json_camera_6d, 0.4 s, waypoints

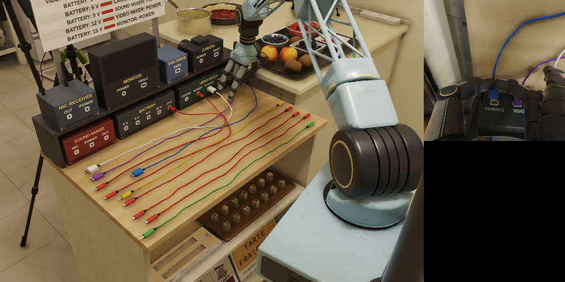R 131 -237 1658, 0 75 66, -73 45 -52, 0, tips 0 -13 158, 30 106 170, 0 8 161, -30 107 170. Camera 832, 0 -81 -59
{"arm": {"position": [0.131, -0.237, 1.658], "rotation": [0.685, 0.485, -0.544, -0.728, 0.452, -0.515], "gripper": 0.000, "thumb": [0.000, -0.013, 0.158], "index": [0.030, 0.106, 0.170], "middle": [0.000, 0.008, 0.161], "ring": [-0.030, 0.107, 0.170]}}

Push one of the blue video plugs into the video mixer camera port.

{"arm": {"position": [0.130, -0.233, 1.660], "rotation": [0.685, 0.485, -0.543, -0.728, 0.452, -0.515], "gripper": 0.000, "thumb": [0.000, -0.010, 0.156], "index": [0.030, 0.106, 0.170], "middle": [0.000, 0.002, 0.157], "ring": [-0.030, 0.107, 0.170]}}
